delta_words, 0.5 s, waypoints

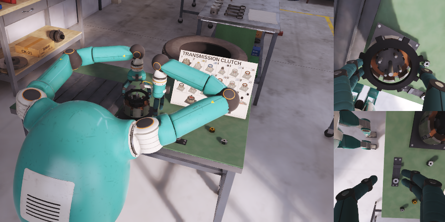R 20 775 1111, 0 100 1, 16 -1 99, 52, tips 0 -35 145, 12 34 146, -12 35 147. L -88 833 1324, 1 100 -1, 99 -1 11, 112, tips 0 69 146, 12 -60 146, -12 -60 147. Base. Camera 945, 5 57 82, 100 -8 0

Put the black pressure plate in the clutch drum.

R right 0 close 1t500500500i500501500m500500500 L down 20 near 1 tipaway 0 close 14t500475504i500521501m500523501 B500500500
